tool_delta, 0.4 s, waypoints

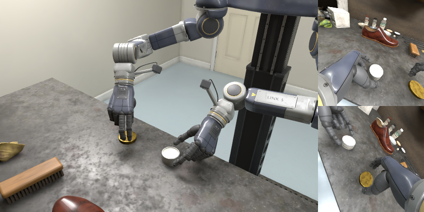R -98 480 637, 0 100 0, -6 0 -100, 74, tips 15 2 124, 24 91 125, 6 91 125, -10 40 61, -22 40 56. L 52 489 536, -75 65 4, 6 0 100, 47, tips 15 -4 125, 15 -89 126, 6 -44 70, -10 -41 62, -22 -41 56. Camera 525, 0 53 85, 100 0 0

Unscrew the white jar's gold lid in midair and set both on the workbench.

R509487434500500500501t500500500i500500500m500500500r500500502l500500502 L512500433500500500499t500499500i500500500m500501503r500500502l501501503
